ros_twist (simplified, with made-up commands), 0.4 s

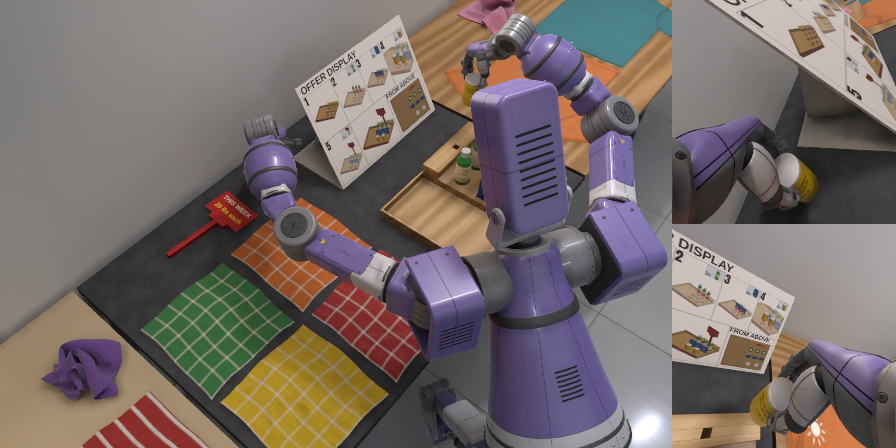R 665 -168 227, 0 0 -100, 100 6 0, 43, tips 16 15 125, 24 73 126, 7 73 125, -10 42 56. L 712 352 69, 0 0 -100, -94 33 0, 43, tips 14 -15 125, 24 -74 126, 7 -74 125, -10 -43 56. Base. Camera -501 544 1256, 62 -17 -77, -30 -95 -3

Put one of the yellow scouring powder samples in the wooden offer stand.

right_twist: {linear: {x: -0.127, y: -0.052, z: 0.010}, angular: {x: 0.00, y: -0.02, z: 0.11}}
right_gripper: {position: 0.028}
right_thumb: {thumb_x: 0.000, thumb_y: 0.000, thumb_z: 0.000}
right_index: {index_x: 0.000, index_y: 0.000, index_z: 0.000}
right_middle: {middle_x: 0.000, middle_y: 0.000, middle_z: 0.000}
right_ring: {ring_x: 0.000, ring_y: 0.000, ring_z: 0.000}
left_twist: {linear: {x: 0.000, y: 0.000, z: 0.000}, angular: {x: 0.00, y: 0.00, z: 0.00}}
left_gripper: {position: 0.028}
left_thumb: {thumb_x: 0.000, thumb_y: 0.000, thumb_z: 0.000}
left_index: {index_x: 0.000, index_y: 0.000, index_z: 0.000}
left_middle: {middle_x: 0.000, middle_y: 0.000, middle_z: 0.000}
left_ring: {ring_x: 0.000, ring_y: 0.000, ring_z: 0.000}
cmd_vel: {linear: {x: 0.000, y: 0.000}, angular: {z: 0.000}}
